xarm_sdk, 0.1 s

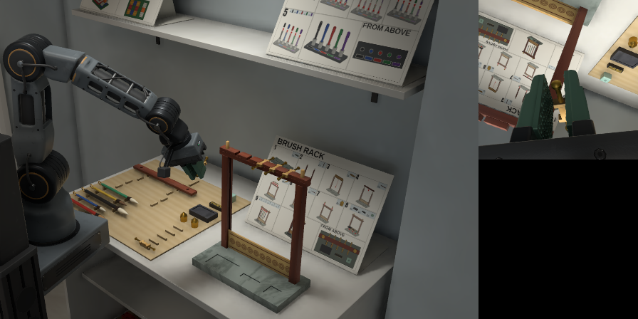R 243 -357 316, 35 -30 -89, -12 93 -36, 15. Base. Camera -915 -1003 986, 82 37 -43, 42 -91 2
arm.set_servo_cartesian([242.8, -357.5, 316.1, -158.2, 16.6, -165.8])
arm.set_gripper_position(135)
base.move(0.0, 0.0, 0.0)

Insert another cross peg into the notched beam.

arm.set_servo_cartesian([247.4, -385.4, 348.7, -155.9, 19.4, -173.6])
arm.set_gripper_position(0)
